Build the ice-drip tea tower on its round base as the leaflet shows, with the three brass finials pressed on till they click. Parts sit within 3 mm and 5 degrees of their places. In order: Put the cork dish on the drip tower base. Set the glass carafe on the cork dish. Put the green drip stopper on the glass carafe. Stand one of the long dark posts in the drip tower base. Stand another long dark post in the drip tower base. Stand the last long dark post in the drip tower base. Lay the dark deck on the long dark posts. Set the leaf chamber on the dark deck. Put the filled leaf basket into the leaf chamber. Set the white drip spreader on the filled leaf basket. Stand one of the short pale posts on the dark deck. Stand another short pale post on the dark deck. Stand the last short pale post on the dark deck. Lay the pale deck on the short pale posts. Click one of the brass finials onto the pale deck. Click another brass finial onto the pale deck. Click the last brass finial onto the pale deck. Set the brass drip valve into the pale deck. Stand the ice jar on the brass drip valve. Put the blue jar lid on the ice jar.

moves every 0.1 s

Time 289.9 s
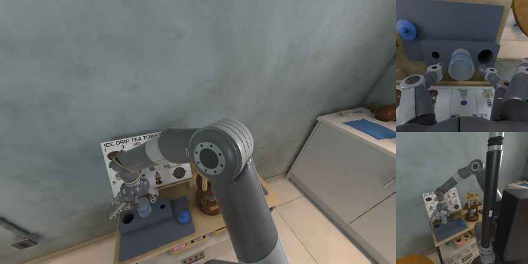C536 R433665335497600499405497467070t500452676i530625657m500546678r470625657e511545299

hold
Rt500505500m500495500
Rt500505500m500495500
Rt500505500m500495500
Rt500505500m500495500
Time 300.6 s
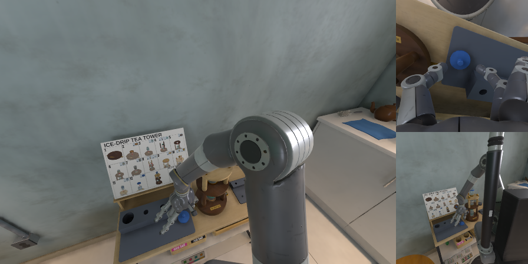C536 R481684333495600496417494444063t500456676i530620661m500541678r470625657e530538294

R501504500t500512500m500488500
R501504501t500512500m500488500
R500504501m500493500
R500505500t500504499i500503497m500495499r500499501
R500506500t500503500i500504496m500497500r500501500
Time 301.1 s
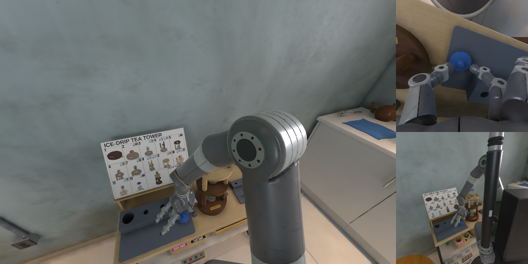C536 R481687333495600496417494444036t500469676i530620661m500528678r470624657e529539296

R500507500t500502499r500500501
R500506500t500505499i500503498m500493498r500496503
R500505500t500501500i500505495m500499500r500499500
R500505500t500504500i500503497m500495499r500499501
R500504500t500502500i500503497m500500501r500503498
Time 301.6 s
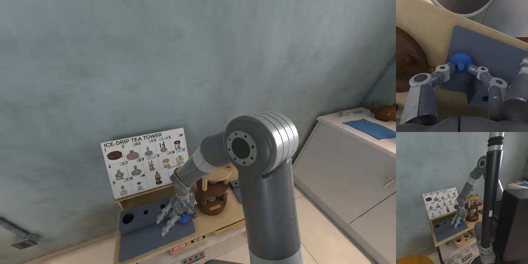C536 R481690333495600496417494444027t500473675i530623658m500523677r470623658e528540299

R500502500i500501499m500497500r500501500
R500501500t500505499i500495504m500492498r500495504
R500501500t500500501i500501499m500501501r500500499
Rr500502498
hold
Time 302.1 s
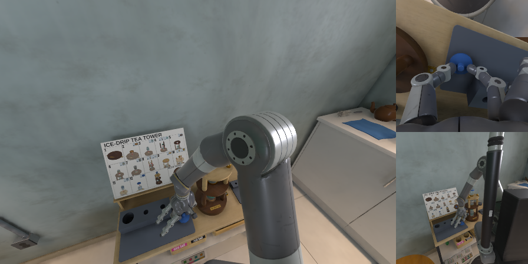C536 R481690334495600496417494444025t500474676i530624657m500522678r470624657e527540299

hold
Rt500500501m500499500
Rt500505500m500495500
hold
Rt500506500m500495500
Rt500505500m500494500
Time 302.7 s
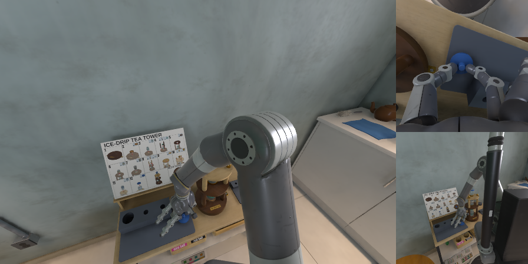C536 R481690334495600497417494444018t500478676i530624657m500518678r470625657e527540299

Rt500505500m500495500
R500502499t500506500m500499500
hold
Rt500503499i500499501m500493498r500499501
Rt500505497i500495504m500486495r500494505
Rt500508496i500493506m500481492r500493506
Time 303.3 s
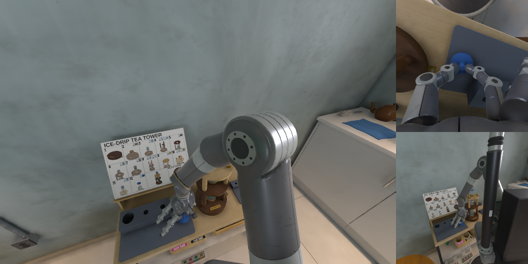C536 R481690334495600497417494444012t500481676i530623658m500516679r470623658e527540299

R500496499t500509496i500492506m500483493r500492506
R500488499i500492506r500492506
R500474500500501500500i500492506r500492506
R500462501500502500500i500492505r500492505
R501454500500503500500i500492505r500492505
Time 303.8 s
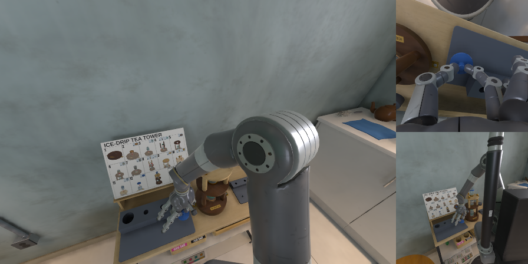C536 R481680333495600497416494445010t500481676i530611667m500515678r470611668e531536290

R501450500500503500500i500492505r500492505
R500449500499503500500i500492505r500492505
R500449500499503500500i500492504m500485494r500492505
R500449500499503500500i500492504r500493504
R500448500499503499500
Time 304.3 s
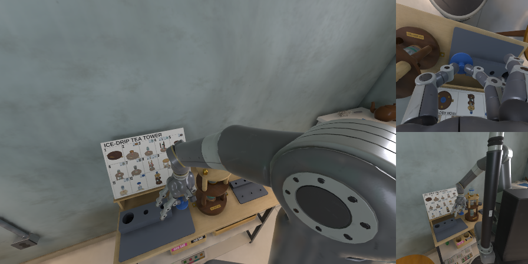C536 R481651333494600498413494450010t500481676i530598674m500515678r470599675e536529269

R500448500499503499500
R500449500
R500449500500502500500
R500449501499503500500
R502449502499504499500
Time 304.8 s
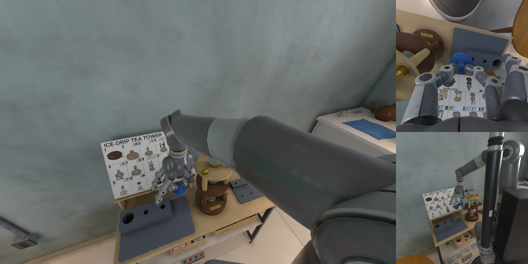C536 R481622333494600498411494454010t500481676i530596676m500515678r470597676e537527255

R504449503499503499500
R508450506499503499500
R515453511499503500500
R522458516499503500500
R529464520500503499500
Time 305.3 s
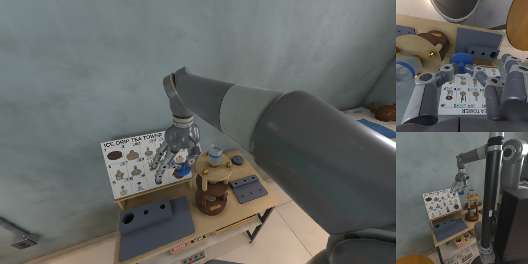C536 R487596338494600498409493459010t500481676i530596676m500515678r470597676e538527252

R535471524500503499500
R538477527499503499500
R540482529499503499500
R541484529500503500500
R539489526500503500500
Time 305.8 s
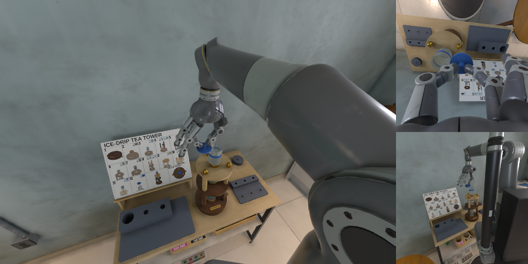C536 R508583352494600498407493464010t500481676i530596676m500515678r470597676e540527259

R535497523500503499500
R524506517
R510512508
R502511502
R500506500501501500500
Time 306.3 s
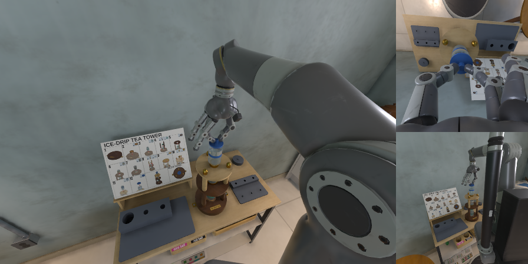C536 R519586360494600498406494467010t500481676i530596676m500515678r470597676e541528265

R500502500
hold
hold
R500501500
hold
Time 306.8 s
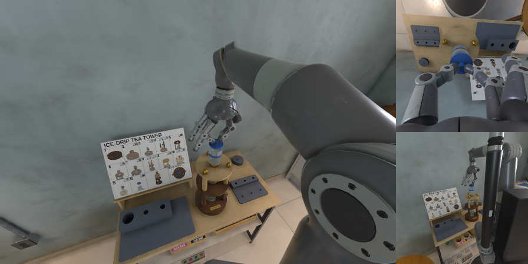C536 R519586360494600499406494468010t500481676i530596676m500515678r470597676e541528264

hold
hold
R500503500500500498500
R500506500
R499507500500500499500
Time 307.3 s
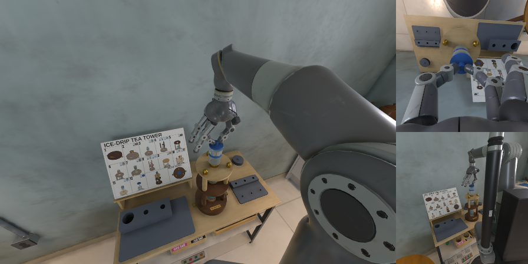C536 R519588360496600498405496468010t500481676i530596676m500515678r470597676e541528264

R500506500
R500505500
R500505500
R500504499
hold
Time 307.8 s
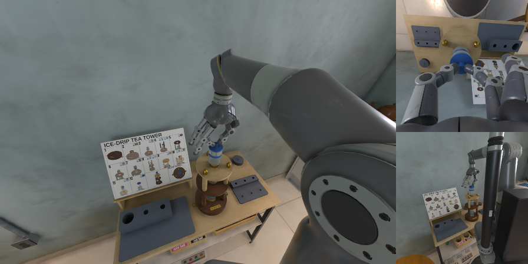C536 R519591359496600499406496468010t500481676i530596676m500515678r470597676e541528264

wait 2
Rt500505498m500492497
Rt500499500m500499500
Rt500498500m500501500
Rt500497500m500503500
Rt500496500m500504500
Rt500492500i500508496m500509500r500508496
Rt500481500i500518490m500516500r500516491
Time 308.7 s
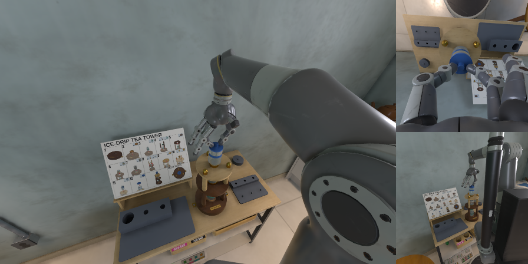C536 R519591359496600499406496468024t500476675i530600674m500522678r470601674e541528264

Rt500475500i500520488m500520500r500520487
Rt500475499i500518488r500516488
Rt500491500i500512491r500510492
R500499500t500500501i500507494r500508493
Rt500504501i500503497
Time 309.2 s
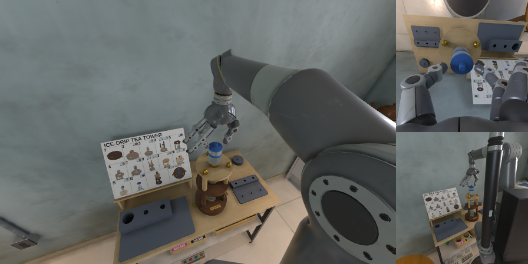C536 R519591359496600499406496468062t500455676i530621660m500540679r470622659e541528264

Rt500503500i500504496
R500499500r500502499
R500494500
R500488500
R502480495
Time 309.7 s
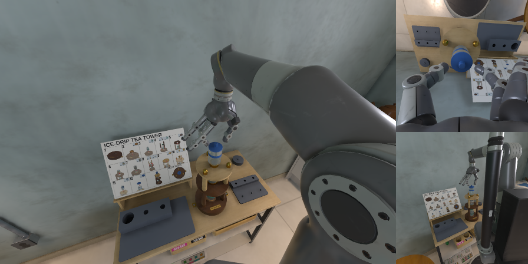C536 R519587359496600499406496467060t500457676i530621660m500540679r470625657e541528264

R505472487
R509473475
R513482464
R514490459
R513493460
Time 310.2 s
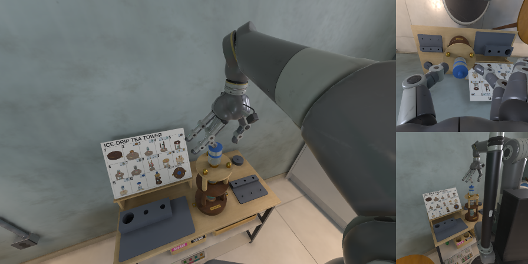C536 R525576342496600500406496467060t500457676i530621660m500540679r470625657e540527249

R511495468499500499500
R508497479
R504499489
R502500495
R501500498
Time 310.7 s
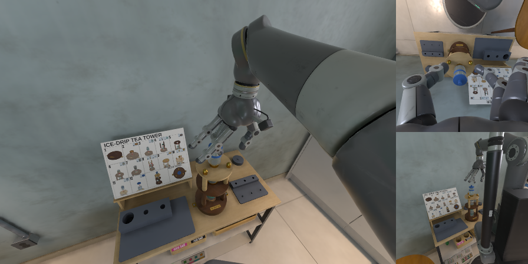C536 R528575334496600499406496467060t500457676i530621660m500540679r470625657e539528239

R501500499
hold
hold
hold
hold
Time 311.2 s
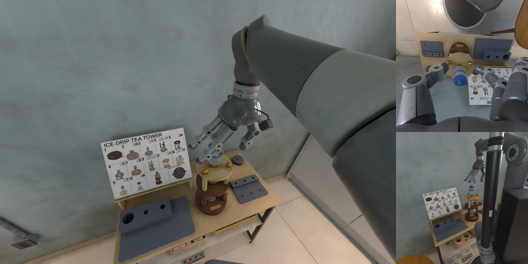C536 R528575334497600499406496467060t500457676i530621660m500540679r470625657e539528239

hold
hold
hold
hold
hold
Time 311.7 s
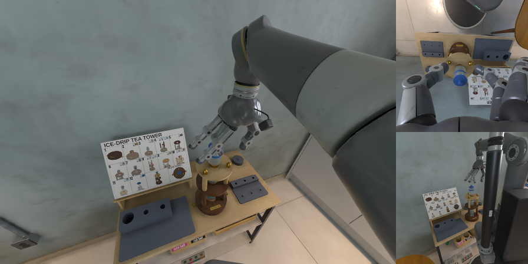C536 R528575334497600499406496467060t500457676i530621660m500540679r470625657e539528239

done
